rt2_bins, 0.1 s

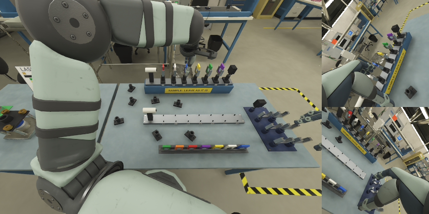R 389 -342 299, 0 0 -100, 98 19 0, 70, tips 13 -2 105, 19 79 107, 5 83 105, -8 34 55. L 585 55 298, 0 0 -100, -100 0 0, 81, tips 13 10 103, 18 -89 104, 3 -89 105, -11 -90 102. Base. Head 20 54. Camera 123 24 598, 56 20 -81, 34 -94 0

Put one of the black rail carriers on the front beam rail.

0 128 142 117 128 128 140 16 128 128 128 128 128 128 128 128 128 128 128 128 128 146 129 128 128 128 0 128 128 128 128 128 128 128 128 128 128 128 128 128 128 128 128 128
